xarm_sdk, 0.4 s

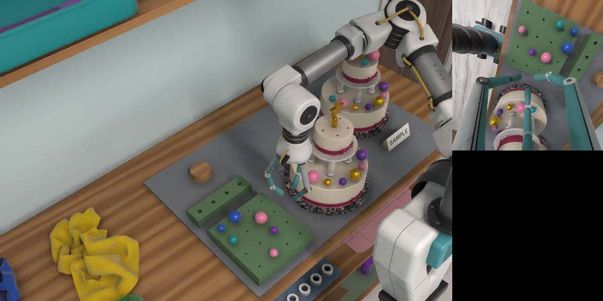R 375 10 165, 2 -1 -100, 98 -18 2, 31, tips 0 -22 200, 20 11 200, -19 11 199. Camera -177 645 1158, 56 -44 -71, -65 -76 -4
arm.set_servo_cartesian([374.9, 10.5, 164.6, 179.0, 0.4, 79.7])
arm.set_gripper_position(153)
arm.move_thumb(0.0, -22.0, 199.8)
arm.move_index(19.6, 11.2, 199.7)
arm.move_middle(-18.9, 11.2, 199.5)

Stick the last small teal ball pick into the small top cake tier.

arm.set_servo_cartesian([404.6, 120.4, 127.4, 179.9, -0.1, 73.1])
arm.set_gripper_position(141)
arm.move_thumb(0.0, -21.3, 199.8)
arm.move_index(18.6, 10.6, 199.8)
arm.move_middle(-18.5, 10.2, 199.5)
